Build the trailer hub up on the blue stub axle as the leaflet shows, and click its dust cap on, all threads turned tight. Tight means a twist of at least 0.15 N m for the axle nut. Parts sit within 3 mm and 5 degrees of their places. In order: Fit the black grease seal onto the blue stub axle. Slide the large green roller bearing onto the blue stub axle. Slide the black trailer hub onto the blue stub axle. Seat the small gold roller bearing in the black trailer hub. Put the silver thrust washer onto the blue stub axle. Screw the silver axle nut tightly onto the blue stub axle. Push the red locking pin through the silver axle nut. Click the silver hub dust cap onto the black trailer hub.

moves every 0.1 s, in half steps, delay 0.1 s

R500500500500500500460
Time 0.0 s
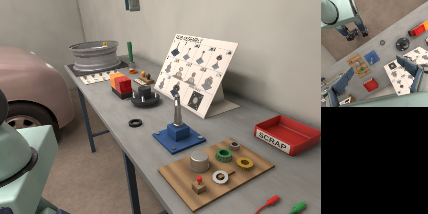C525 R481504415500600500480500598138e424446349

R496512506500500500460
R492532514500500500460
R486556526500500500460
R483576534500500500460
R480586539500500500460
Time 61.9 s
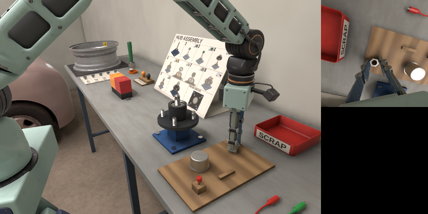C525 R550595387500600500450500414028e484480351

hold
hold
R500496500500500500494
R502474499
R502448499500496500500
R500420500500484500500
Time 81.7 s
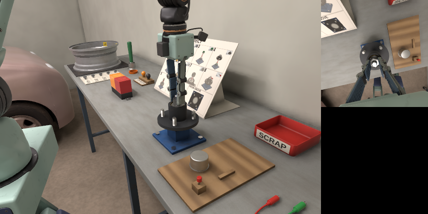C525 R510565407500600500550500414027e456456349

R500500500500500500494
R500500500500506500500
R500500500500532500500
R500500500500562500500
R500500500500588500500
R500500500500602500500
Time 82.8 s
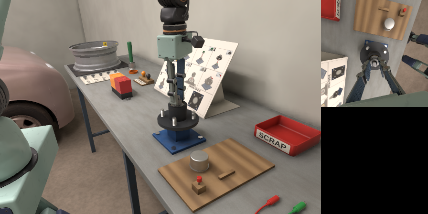C525 R510565407500600500428500430026e452455355

R499502498500608500500
R499502498500610500500
R499502498500610500500
R499502498500610500500
R499502498500610500500
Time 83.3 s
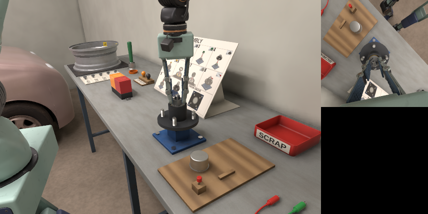C525 R510565407500600500401500515026e449454358

R499502498500608500500
R499502498500608500500
R499502498500610500500
R499502498500608500500
R499502498500608500500
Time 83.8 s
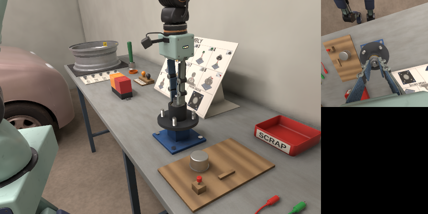C525 R510565407500600500461500592026e447454362

R499502498500610500500
R499502498500608500500
R499502498500610500500
R499502498500610500500
R499502498500608500500
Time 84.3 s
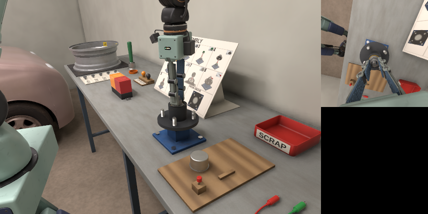C525 R510565407500600500558500582026e445455365

R499502498500610500500
R499502498500610500500
R499502498500610500500
R499502498500610500500e485504523
R499502498500608500500
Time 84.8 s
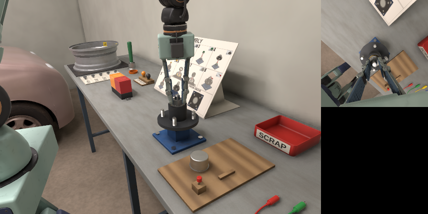C525 R510565407500600500600500493026e442455369

R499502498500608500500
R499502498500596500500
R499500498498576501500
R501500497498544501500
hold
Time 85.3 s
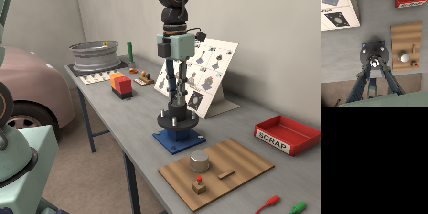C525 R510565407500600500556500417026e439456374

hold
R501500497500500500500
hold
R501500497500500500513
hold
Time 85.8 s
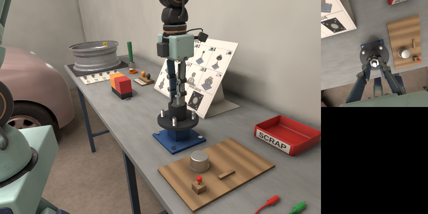C525 R510565407500600500550501413026e438456375

hold
hold
R499500503500494500500
R500500500500468500500
R500500500500436500500
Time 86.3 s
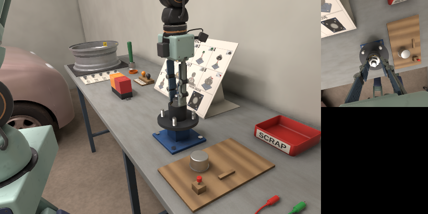C525 R510565407500600500551501414040e439456375

R500500500500412500500
R500500500499398498500
R500500500500392500500
R500500500500390500500
R501500502500390500500
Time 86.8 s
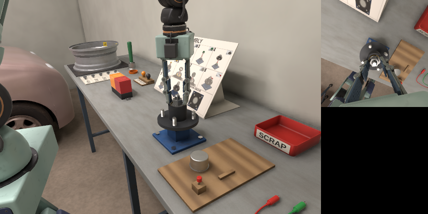C525 R510565407500600500599500487040e442455370

R500500500500390500500
R500500500500390500500
R500500500500390500500
R500500500500392500500
R500500500500390500500
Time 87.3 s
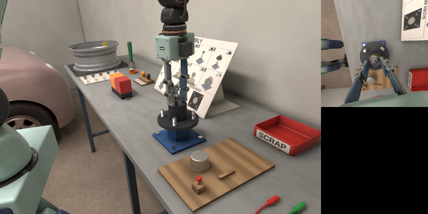C525 R510565407500600500563500578040e444454365

R500500500500390500500
R500500500500392500500
R500500500498390501500
R500500500498392501500
R500500500500392500500
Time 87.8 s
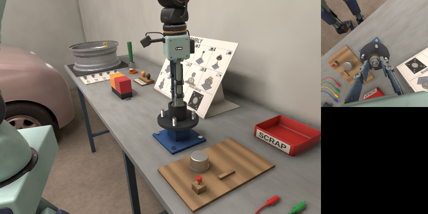C525 R510565407500600500476500597040e446454362

R500500500500392500500
R500500500500390500500
R500500500500390500500
R500500500500392500500
R500500500500392500500
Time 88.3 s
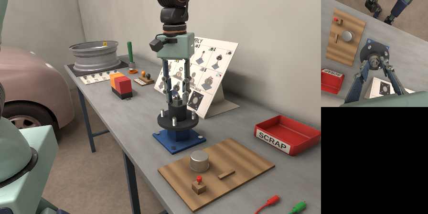C525 R510565407500600500405500531040e449454359

R500500500500392500500
R500500500500390500500
R500500500500390500500
R500500500500392500500
R500500500500390500500e507502491
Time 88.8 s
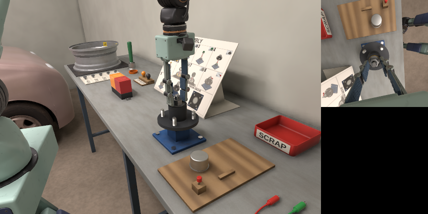C525 R510565407500600500424500435040e452455355

R500500500500390500500
R500500500500390500500
R500500500500394500500
R500500500500406500500
R500500500500422500500
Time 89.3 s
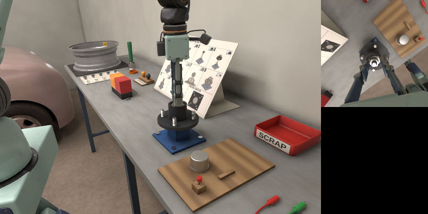C525 R510565407500600500516500401040e455456351

R500500500500454500500
hold
hold
hold
R500500500500500500480
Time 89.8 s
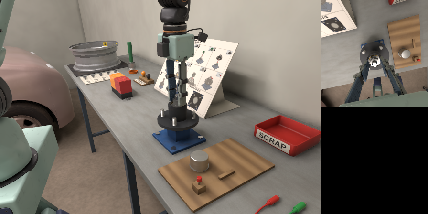C525 R510565407500600500550500414040e456456349

hold
hold
hold
hold
hold
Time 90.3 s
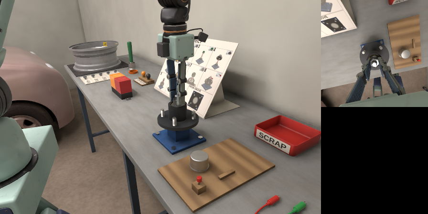C525 R510565407500600500551500414026e456456349

R500500500500518500492
R500500500500548500500
R500500500500574500500
R500500500500592500500
R500502500500604500500
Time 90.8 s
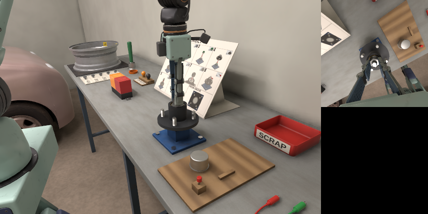C525 R510565407500600500512500401026e455456351

R500502500500606500500
R500502500500606500500
R500502500500606500500
R499502498500608500500
R499502498500608500500
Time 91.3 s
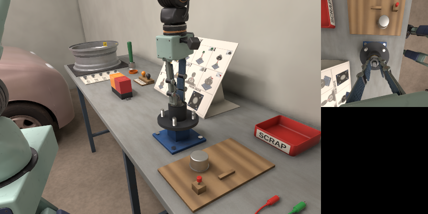C525 R510565407500600500424500435026e452455355

R499502498500606500500
R499502498500606500500
R499502498500606500500
R499502498500606500500
R499502498500606500500
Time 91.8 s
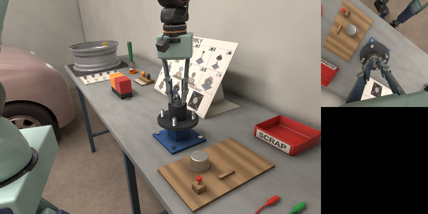C525 R510565407500600500404500528026e449455359

R499502498500608500500
R499502498500608500500
R499502498500606500500
R499502498500606500500
R499502498500606500500
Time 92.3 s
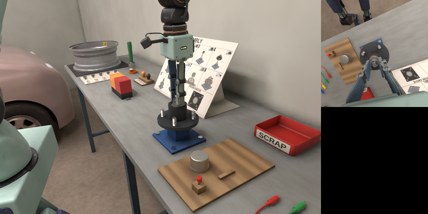C525 R510566407500600500471500596026e447454362

R499502498500606500500
R499502498500608500500
R499502498500608500500
R499502498500606500500
R499502498500606500500
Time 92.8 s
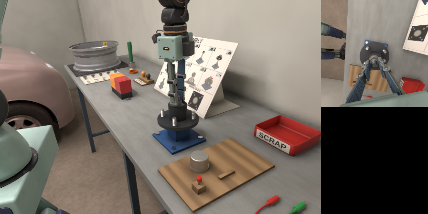C525 R510566407500600500565500576026e445455366

R499502498500606500500
R499502498500608500500
R499502498500606500500
R499502498500604500500e485502523
R499502498500606500500
